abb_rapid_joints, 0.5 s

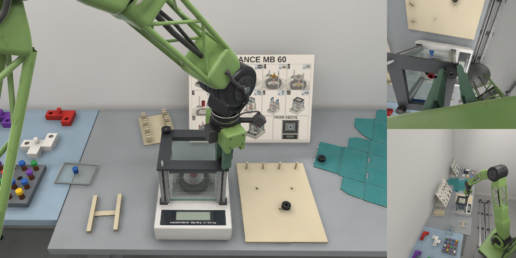R joints 15 22 117 0 41 -162, 679 -169 204, 1 0 -100, -55 -83 0, 24. Torso joints 577. Base. Camera 141 -451 814, 64 44 -64, 56 -83 -1
MoveAbsJ [15.3,21.9,116.7,-0.1,41.0,-161.6], vmax, fine, tool0;
g_MoveTo 24.2;
Set_torso [576.7];
Set_base [0.0,0.0,0.0];

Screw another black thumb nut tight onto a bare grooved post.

MoveAbsJ [15.4,21.9,116.8,0.1,40.7,-117.1], vmax, fine, tool0;
g_MoveTo 16.3;
